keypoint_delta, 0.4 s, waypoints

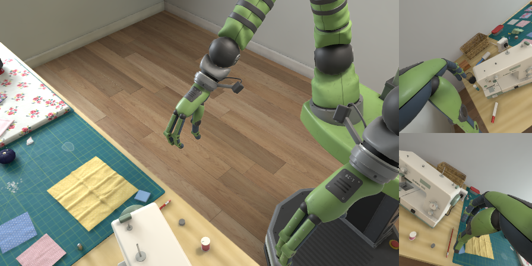R -48 695 682, -12 99 -11, -76 -16 -63, 50, tips 15 7 146, 23 71 143, 6 72 144. L 178 538 303, 0 100 0, 82 0 58, 118, tips 15 27 141, 23 -110 144, 6 -110 144. Camera 1041, -2 70 71, 100 3 0

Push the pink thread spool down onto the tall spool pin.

R541637430462500466480478468t500502500i500501501m500500500 L501500499499500501499500501
